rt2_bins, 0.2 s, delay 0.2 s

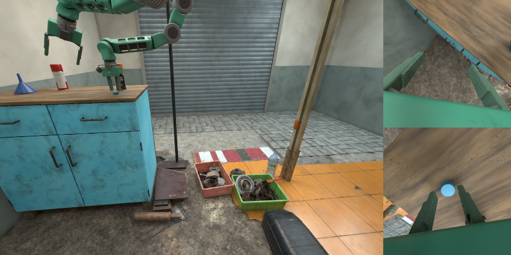R 306 -6 943, 0 0 -100, 99 14 0, 44. L 333 232 1135, 50 5 -86, -55 -75 -36, 102. Base. Camera -501 768 1128, 33 -85 -40, -93 -36 -1

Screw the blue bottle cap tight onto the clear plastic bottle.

0 128 128 124 128 128 128 148 128 128 128 128 128 128 6 128 128 128
